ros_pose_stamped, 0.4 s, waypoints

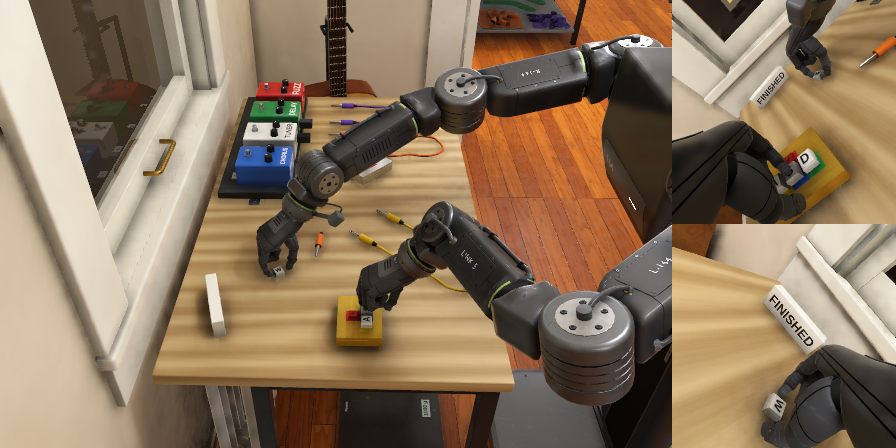R 705 1 14, 0 0 -100, 87 50 0, 16, tips 13 20 104, 13 60 105, 5 37 63, -8 34 55, -18 33 50. L 522 127 53, 3 0 -100, -100 -3 -3, 12, tips 13 -22 105, 13 -57 105, 6 -37 62, -8 -34 55, -18 -33 50. Base. Camera 552 836 801, 4 -78 -63, -100 -4 -1
right_pose: {position: {x: 0.7049, y: 0.0008, z: 0.0139}, orientation: {x: 0.499, y: 0.866, z: 0.002, w: 0.002}}
right_gripper: {position: 0.0160}
right_thumb: {thumb_x: 0.0126, thumb_y: 0.0196, thumb_z: 0.1044}
right_index: {index_x: 0.0129, index_y: 0.0595, index_z: 0.1051}
right_middle: {middle_x: 0.0048, middle_y: 0.0369, middle_z: 0.0625}
right_ring: {ring_x: -0.0080, ring_y: 0.0343, ring_z: 0.0555}
right_little: {little_x: -0.0175, little_y: 0.0331, little_z: 0.0503}
left_pose: {position: {x: 0.5221, y: 0.1270, z: 0.0531}, orientation: {x: -0.718, y: 0.696, z: -0.012, w: 0.009}}
left_gripper: {position: 0.0120}
left_thumb: {thumb_x: 0.0128, thumb_y: -0.0221, thumb_z: 0.1047}
left_index: {index_x: 0.0127, index_y: -0.0569, index_z: 0.1051}
left_middle: {middle_x: 0.0056, middle_y: -0.0367, middle_z: 0.0620}
left_ring: {ring_x: -0.0081, ring_y: -0.0343, ring_z: 0.0548}
left_little: {little_x: -0.0182, little_y: -0.0330, little_z: 0.0497}
base: {forward: 0.0000, left: 0.0000, turn_left: 0.000}

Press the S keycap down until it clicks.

right_pose: {position: {x: 0.7069, y: 0.0023, z: 0.0129}, orientation: {x: 0.496, y: 0.869, z: 0.002, w: 0.001}}
right_gripper: {position: 0.0158}
right_thumb: {thumb_x: 0.0125, thumb_y: 0.0199, thumb_z: 0.1050}
right_index: {index_x: 0.0118, index_y: 0.0597, index_z: 0.1054}
right_middle: {middle_x: 0.0047, middle_y: 0.0369, middle_z: 0.0626}
right_ring: {ring_x: -0.0080, ring_y: 0.0343, ring_z: 0.0556}
right_little: {little_x: -0.0173, little_y: 0.0331, little_z: 0.0503}
left_pose: {position: {x: 0.5195, y: 0.1299, z: 0.0411}, orientation: {x: -0.719, y: 0.695, z: 0.002, w: 0.000}}
left_gripper: {position: 0.0123}
left_thumb: {thumb_x: 0.0126, thumb_y: -0.0209, thumb_z: 0.1043}
left_index: {index_x: 0.0121, index_y: -0.0566, index_z: 0.1053}
left_middle: {middle_x: 0.0056, middle_y: -0.0366, middle_z: 0.0621}
left_ring: {ring_x: -0.0081, ring_y: -0.0343, ring_z: 0.0549}
left_little: {little_x: -0.0180, little_y: -0.0330, little_z: 0.0497}
base: {forward: -0.0003, left: 0.0003, turn_left: 0.000}
